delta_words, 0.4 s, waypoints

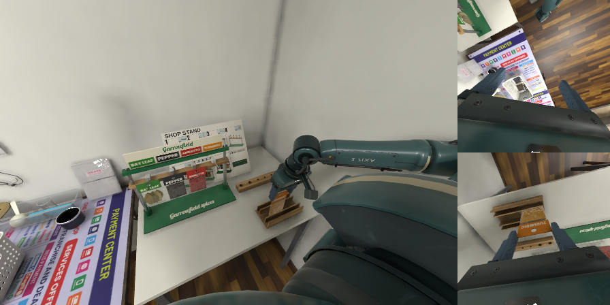R 184 427 353, -7 99 15, -91 0 -41, 68. L -437 52 -17, 0 100 -1, -21 -1 -98, 110. Base. Head -35 35. Camera 605, 0 58 81, 100 0 0

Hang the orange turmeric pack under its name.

R left 149 up 53 away 30 tipaway 1 close 2 L right 0 B500500500 E501500
